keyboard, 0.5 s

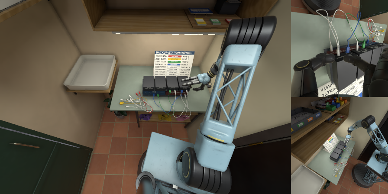R 424 741 581, -50 86 -9, -86 -49 10, 22, tips 0 -24 158, 30 125 157, 0 21 160, -30 122 159. Base. Camera 898, 0 83 55, 100 0 0

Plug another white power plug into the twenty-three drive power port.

> d4 r36 s1 ring 0 -1 0
